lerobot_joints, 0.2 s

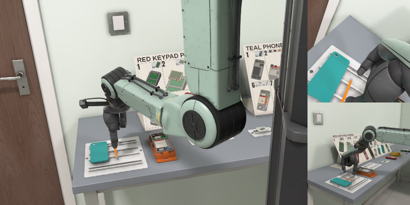R joints 37 -9 105 -17 -62 32, 412 -289 867, 3 1 -100, 43 -90 1, 34, tips 20 19 148, 20 91 150, 8 53 88, -14 49 79. Torso joints 792. Base. Camera 8 562 1350, 27 -89 -37, -96 -26 -6
{"j1.pos": 36.6, "j2.pos": -9.2, "j3.pos": 104.7, "j4.pos": -17.2, "j5.pos": -61.9, "j6.pos": 31.9, "grip.pos": 29, "thumb_x.pos": 19.6, "thumb_y.pos": 18.7, "thumb_z.pos": 148.2, "index_x.pos": 20.0, "index_y.pos": 90.6, "index_z.pos": 149.7, "middle_x.pos": 8.3, "middle_y.pos": 52.5, "middle_z.pos": 88.1, "ring_x.pos": -13.7, "ring_y.pos": 48.6, "ring_z.pos": 78.7, "t1.pos": 792.3, "forward.pos": 0.0, "left.pos": 0.0, "turn_left.pos": 0.0}

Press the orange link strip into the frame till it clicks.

{"j1.pos": 36.6, "j2.pos": -9.2, "j3.pos": 104.7, "j4.pos": -17.2, "j5.pos": -61.9, "j6.pos": 31.9, "grip.pos": 34, "thumb_x.pos": 19.6, "thumb_y.pos": 15.8, "thumb_z.pos": 148.6, "index_x.pos": 19.6, "index_y.pos": 96.3, "index_z.pos": 150.0, "middle_x.pos": 8.3, "middle_y.pos": 52.5, "middle_z.pos": 90.0, "ring_x.pos": -12.7, "ring_y.pos": 48.5, "ring_z.pos": 79.6, "t1.pos": 792.3, "forward.pos": 0.1, "left.pos": 0.0, "turn_left.pos": 0.0}
